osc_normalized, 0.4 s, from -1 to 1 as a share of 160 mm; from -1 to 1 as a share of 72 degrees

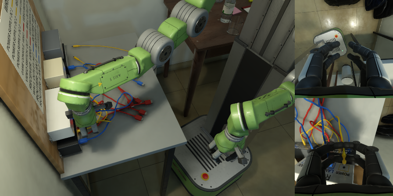R 639 -127 130, -6 -22 -97, 26 94 -23, 0, tips 19 -5 130, 18 5 130, -18 10 128, -18 -9 128. L 278 198 50, 0 -1 -100, 94 -35 0, 20, tips 18 18 147, 18 -18 147, -18 -18 147, -18 18 147. Base. Camera 708 364 841, -34 -53 -78, -84 54 0

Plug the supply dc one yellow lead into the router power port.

[0.056, -0.021, 0.004, 0.000, 0.000, 0.007, 1.00, 0.000, 0.000, 0.000, 0.000, 0.000, 0.000, 0.000, 0.000, 0.000, 0.000, 0.000, 0.000, 0.000, 0.000, 0.000, 0.000, 0.000, 0.000, 0.69, 0.000, 0.000, 0.000, 0.000, 0.000, 0.000, 0.000, 0.000, 0.000, 0.000, 0.000, 0.000, 0.000, 0.000, 0.000]
